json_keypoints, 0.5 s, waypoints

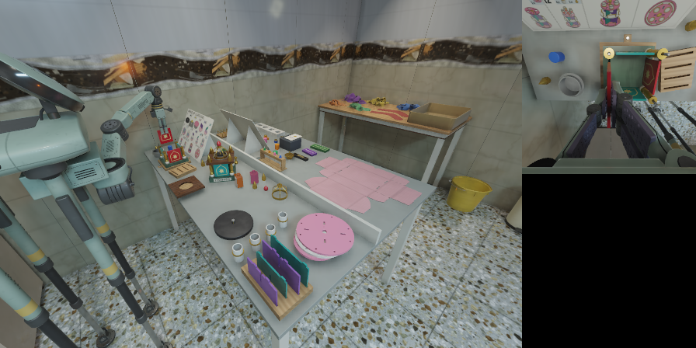R 574 534 208, 0 1 -100, 0 -100 -1, 4. Base. Camera 265 -942 663, 51 70 -51, 79 -61 -4
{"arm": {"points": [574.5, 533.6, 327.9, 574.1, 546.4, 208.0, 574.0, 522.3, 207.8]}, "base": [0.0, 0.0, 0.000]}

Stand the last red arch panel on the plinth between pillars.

{"arm": {"points": [573.1, 533.9, 280.7, 573.7, 544.4, 160.7, 573.5, 524.4, 160.7]}, "base": [0.0, -0.1, 0.000]}
